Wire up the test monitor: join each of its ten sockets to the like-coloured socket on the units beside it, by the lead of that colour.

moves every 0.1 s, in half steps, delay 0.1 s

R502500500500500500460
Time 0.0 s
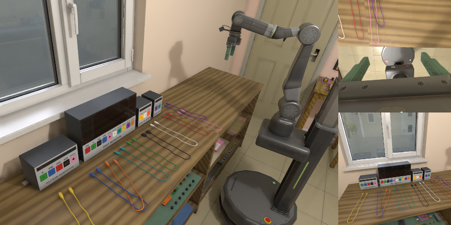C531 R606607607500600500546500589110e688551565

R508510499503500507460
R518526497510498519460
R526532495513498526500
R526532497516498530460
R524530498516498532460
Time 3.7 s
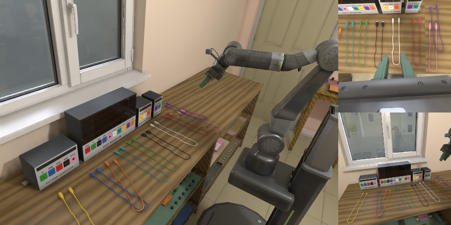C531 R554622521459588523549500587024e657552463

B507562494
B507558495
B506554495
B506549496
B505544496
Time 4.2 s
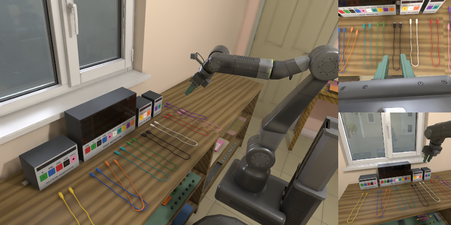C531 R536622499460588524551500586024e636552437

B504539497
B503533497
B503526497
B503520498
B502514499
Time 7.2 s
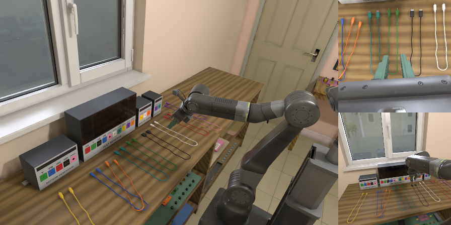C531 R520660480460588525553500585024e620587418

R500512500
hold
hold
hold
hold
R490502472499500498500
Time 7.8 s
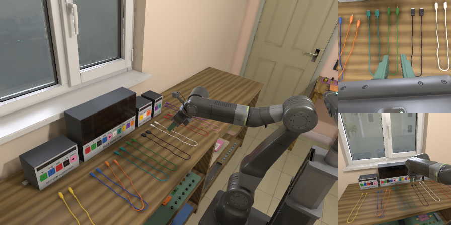C531 R520662480460588525553500585024e621592418

R478502442497500497500
R470500419496502493500
R467500410495502491500
R464500406493500492500
R464500406493500492500
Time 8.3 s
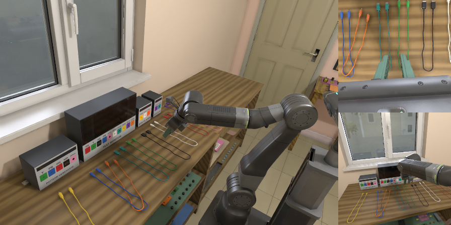C531 R514662464464591523553500584024e621592423

R463500405493502492500
R463502405493502490500
R463500405491502490500
R463500405491500490500
R466500406493500492500
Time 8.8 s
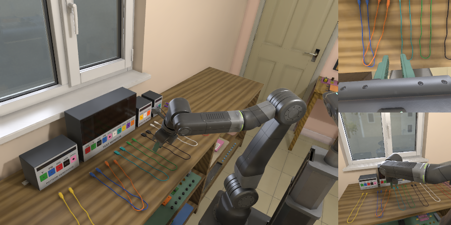C531 R505662438473595518555500584024e611590427

R466500408493502492500
R469500417494502493500
R474500433494500495500
R486500460
hold
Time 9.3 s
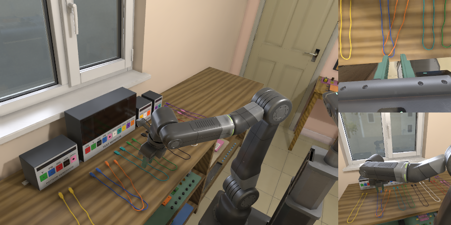C531 R497662417479597515556499583024e597590424

hold
hold
hold
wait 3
R501500504
hold
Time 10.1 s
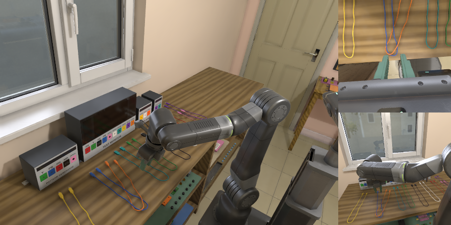C531 R495662413480597513555500583024e596590424

R501498502
hold
R514500492
R537500476
R541498475
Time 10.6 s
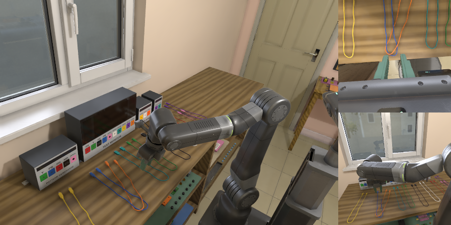C531 R496662413480597513556500583024e597590424

R523498487
hold
hold
R501500502
R487508512
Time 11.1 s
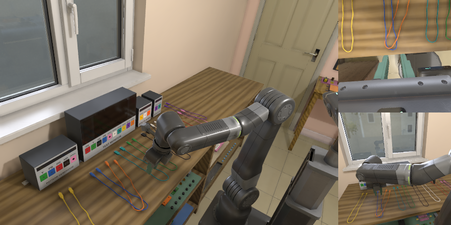C531 R502662409480597513555500583024e601590425

R462522528502502501500
R439536541503502503500
R425542550504502505500
R420544555504502507500
R419546558505502509500
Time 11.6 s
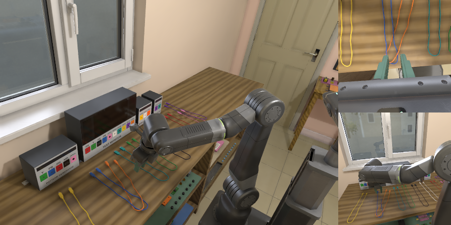C531 R488670419478596516557500582024e591590422

R417546558505504509500
R417546558507504508500
R417546558507504508500
R418546556507502508500
R418546556505502509500
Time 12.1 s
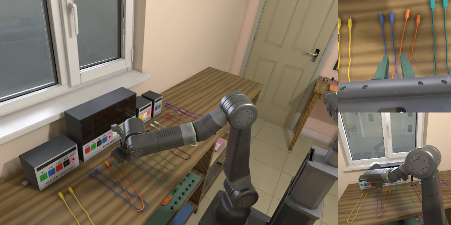C531 R465683434472594521559500580024e570595420

R418546556505502509500
R424542554504502507500
R431536548504502505500
R451526533504502505500
R479512515
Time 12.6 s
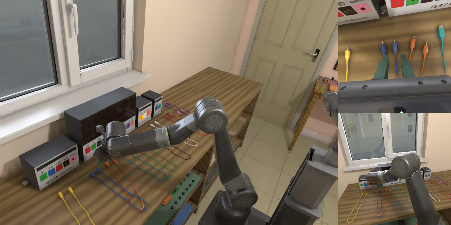C531 R445695448468591525561500579024e549604422

hold
hold
hold
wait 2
R504496499
hold
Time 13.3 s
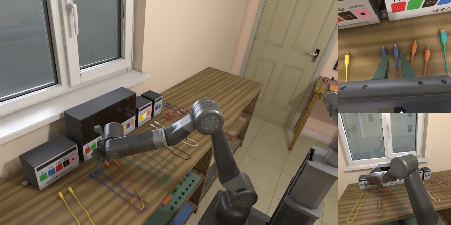C531 R443695449467591526561500579024e546605423

hold
hold
R510514497
R513532496
R500552506
R484564515
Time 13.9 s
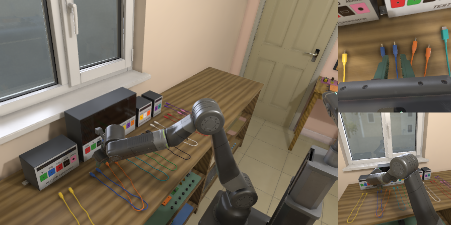C531 R445699448467591526561500579024e546605422

R480560516
R485544513
R494522508
hold
hold
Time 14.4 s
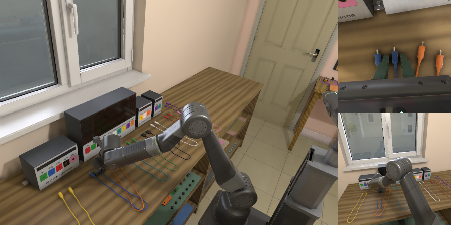C531 R440712451467591526561500579024e537611424

R502496499500500500476
hold
hold
hold
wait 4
R501470496
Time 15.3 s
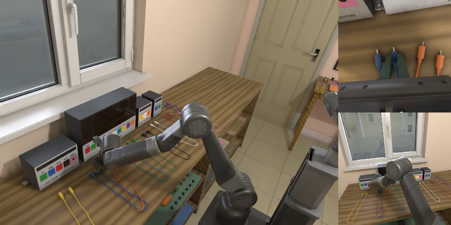C531 R440712451467591526561500579011e537611424

R497440489
R484428474500498500500
R467436458500496500500
R446454445500496500500
R434474434500496500500
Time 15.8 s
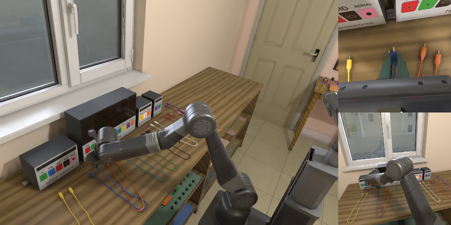C531 R436699446467591526560500580011e540609421

R427492430500494500500
R426496432499494502500
R422500440499496502500
R421502453501496502500
R430508475
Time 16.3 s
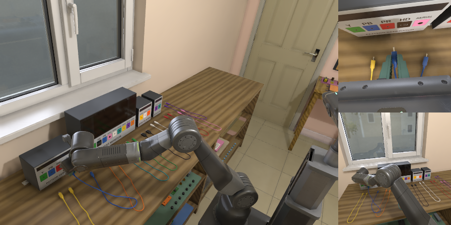C531 R416696428466591524557500582011e526622413

R446508500
R471504509498500501500
R493500504
hold
R502498499
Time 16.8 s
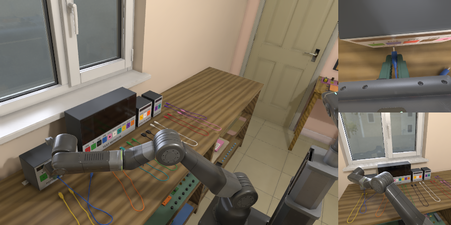C531 R404698426466591523556500583011e516634411

hold
hold
R497498505
R492498509
R489500512
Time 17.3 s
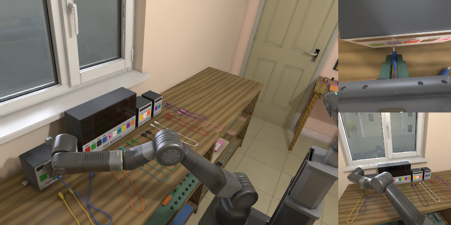C531 R404698425465591523556500583011e515634411

R488496510
R492498509
hold
hold
hold
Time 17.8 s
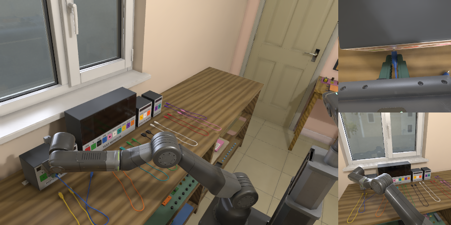C531 R401698427466591523556500583011e513638412

R492498507
R486498510
R484498511
R483500511
hold
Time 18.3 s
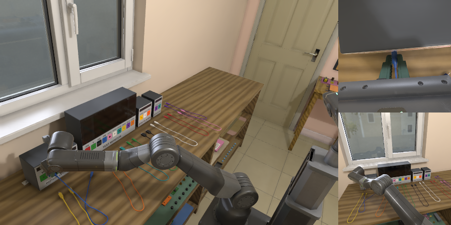C531 R400698428467592523556499583011e511640412

hold
R486498510
R484498511
hold
hold
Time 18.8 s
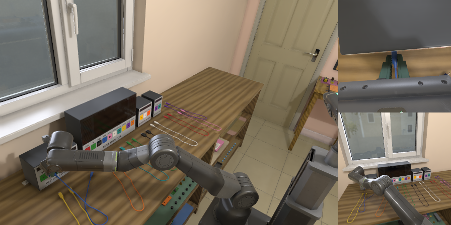C531 R400698428468592523556499583011e511641412

R495498504
R505498496
R507498496
hold
hold
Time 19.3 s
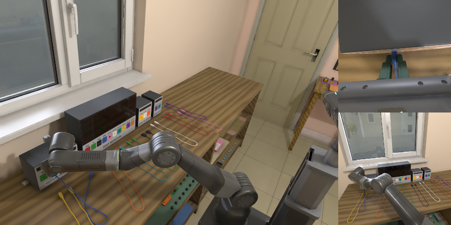C531 R400698428465591523556500583011e513638412

R506498498500500500511
hold
hold
hold
hold
hold
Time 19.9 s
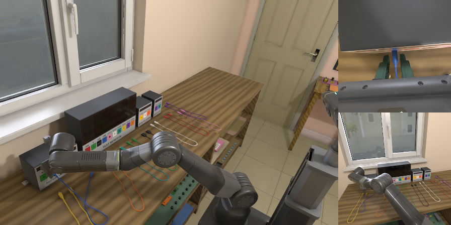C531 R401698427465591524556500583022e513637412

R505494503
R520474503
R540454503500502500500
R565454520500506500503
R581470541500508500500
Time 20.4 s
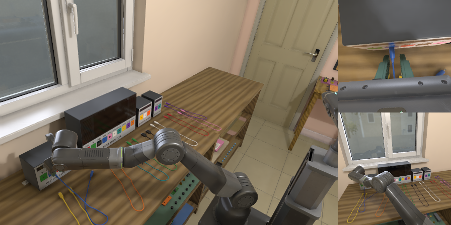C531 R403695428465591523556500583022e517632413

R588486557500510500500
R589494561500512500500
R590498563500514500500
R592498562500514500500
R592500562500514500500
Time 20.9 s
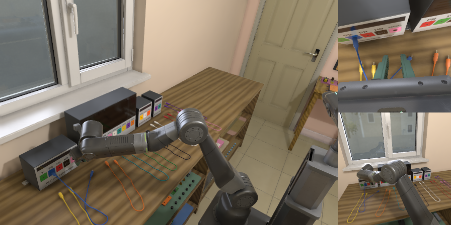C531 R425690440467591527563500578025e535613419

R590502563500514500500
R590508563499512498500
R587516562499512498500
R579520554502510499500
R565520543502508499500
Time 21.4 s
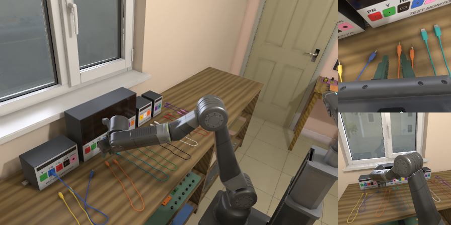C531 R451692459471591530573500569025e551602426

R539512526
hold
hold
hold
R508514493
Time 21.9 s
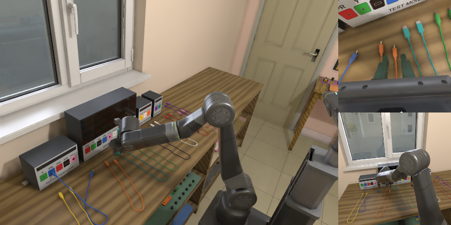C531 R460695465472591532575500566025e556600428

R511532488
R500554500
R486566517
R483562522
R489544518
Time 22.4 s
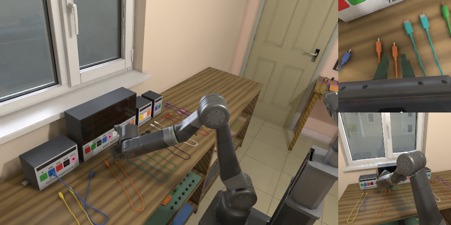C531 R460704465472591532575500566025e550603428

R495522510
hold
hold
R502498499498500501476
R502498499
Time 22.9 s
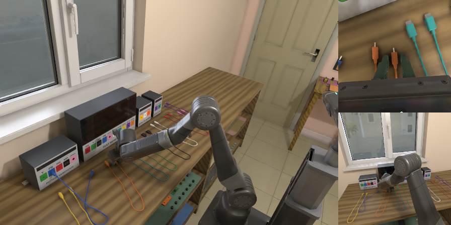C531 R458712468472591532575500566025e546605429

hold
hold
hold
hold
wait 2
R506466498
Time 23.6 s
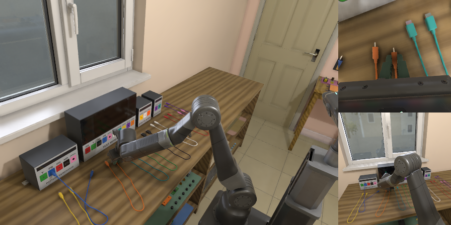C531 R457712468472591531575500566011e546605430

R508432500
R516412512500496500500
R520416534500492500500
R528438560500490500500
R535464583500490500500
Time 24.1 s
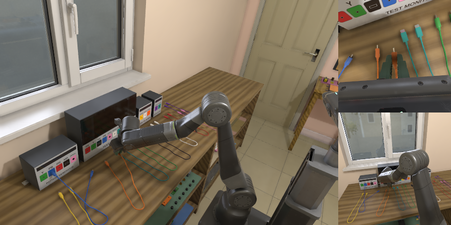C531 R460696471471591530573500568011e555600430

R537488597500488500500
R539502603500488500500
R539510603502488499500
R539510603502486499500
R537508602500486500500
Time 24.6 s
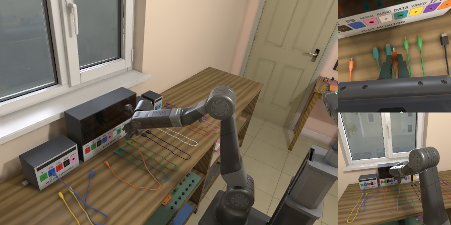C531 R470693496468591527565500576011e560599440

R537508602500488500500
R531510603502490499500
R521512600502492499500
R499514582
R480512558
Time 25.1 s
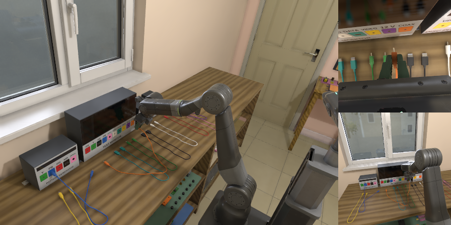C531 R478696522466591524557500582011e558603453

R481506529
R494500508
R502498499
hold
hold
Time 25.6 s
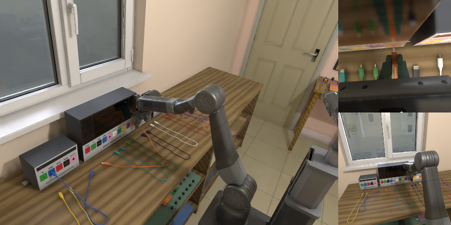C531 R475698533466591524556500583011e554606458

hold
R501498498
hold
R499498498
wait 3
R498498501
R493500504
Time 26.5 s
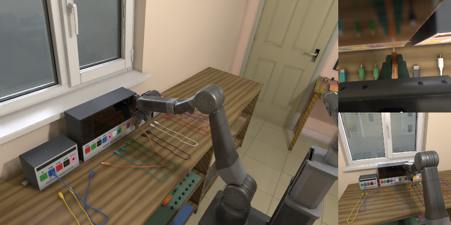C531 R475698533466591524556500583011e554606458

R490500507
R488498508
hold
R493500504
hold
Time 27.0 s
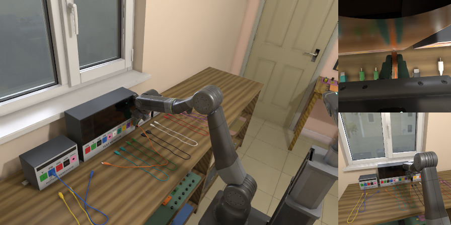C531 R473698534466591523556500583011e552608460

hold
R493500504
R490500507
R488500508
R488500508
hold
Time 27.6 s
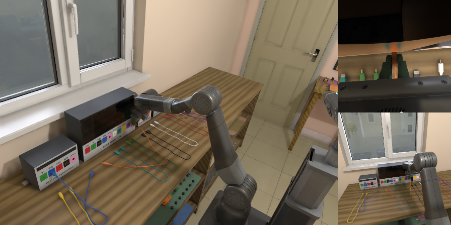C531 R472698535466591523556500583011e551609460

hold
R498500501
R505500496
hold
hold
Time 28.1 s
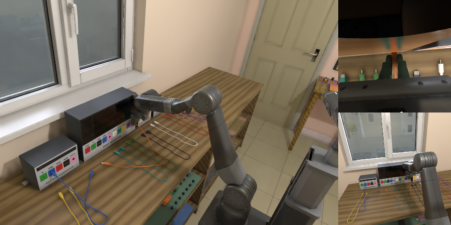C531 R472698535466591524556500583011e552608460

R505498496
hold
R502498499500500500500
hold
hold
hold
R501498498500500500511
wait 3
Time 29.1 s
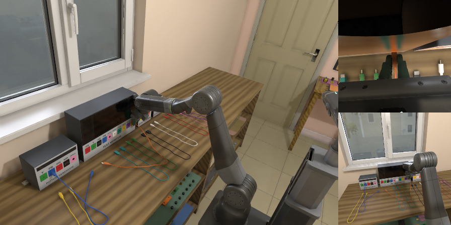C531 R472698535465591524556500583011e552608460

hold
R502498499
R504496499
R509480487
R514460469
R507456446500498500503
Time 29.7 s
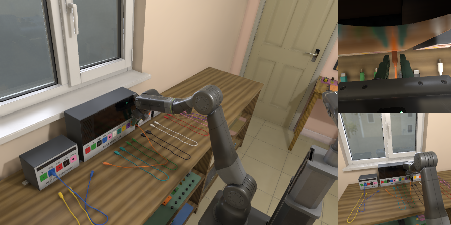C531 R472697534465591524556500583022e553607459

R492468425
R478484411500498500500
R470492405500498500500
R467498403500496500500
R467500403
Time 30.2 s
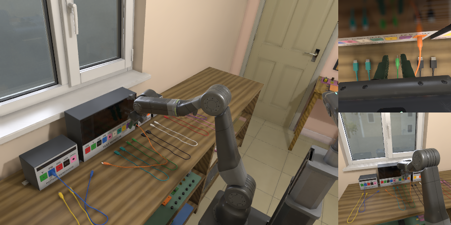C531 R469690514465591523555500584025e558602448

R469500403498496501500
R468498405498496501500
R468500405500496500500
R467502403500496500500
R469508403
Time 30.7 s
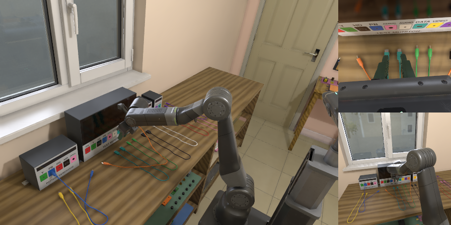C531 R460690488464591522552500585025e557600438

R470514407501496502500
R473520416
R477520430498498501500
R487512456
R497504484
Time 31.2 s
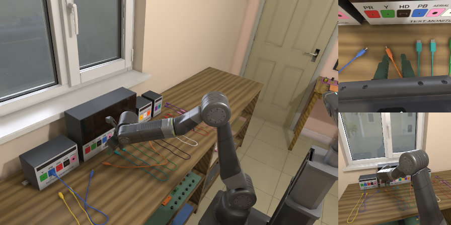C531 R452694466463591522550499587025e553601429

R502498499
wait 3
R502498501
hold
R502498501
hold
hold
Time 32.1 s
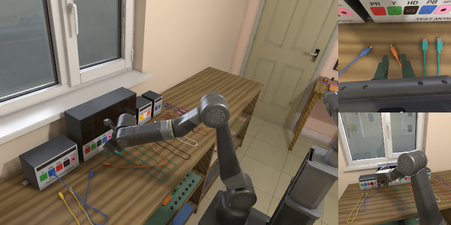C531 R451695462463591521550500587025e552602429

R509512503500486500500
R516526504500472500500
R507532504500466500500
R495532504501464502500
R487540504500468500500
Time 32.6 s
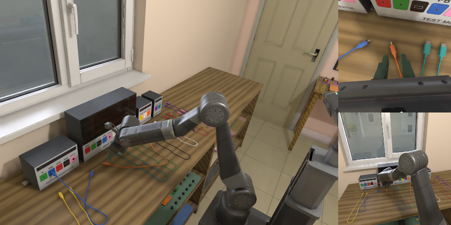C531 R452700463460591514534500594025e552602431

R482544503500472500500
R480544502500484500500
R482538503
R492522502
R500506500500500500500
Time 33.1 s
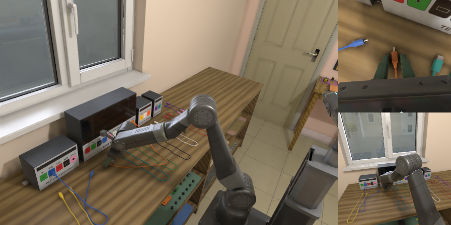C531 R447711464458591506515500599025e544607433

hold
R502498499500500500476
hold
hold
hold
hold
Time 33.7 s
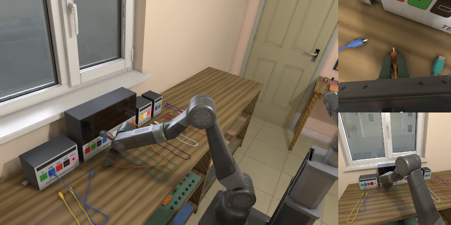C531 R447712464459591506515500599011e543607434

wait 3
R515470500
R529440498
R541418498500504500500
R549416502500506500500
R558426520500508500500
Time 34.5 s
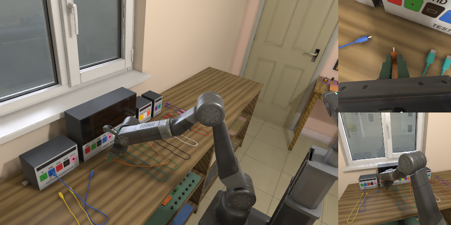C531 R450704463458591507515500599011e552602432

R566446541500508500500
R572470560500510500500
R573486570500512500500
R573496576500512500500
R573498576500512500500
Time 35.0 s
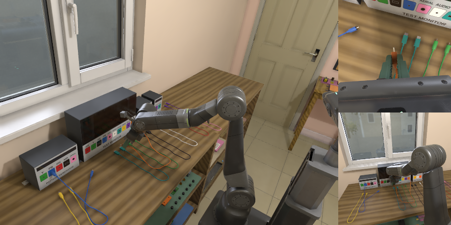C531 R469689475459591510525500597011e569595434

R570500579501512498500
R564500583501512498500
R557502587500512500500
R552502589500514500500
R546504593502514499500
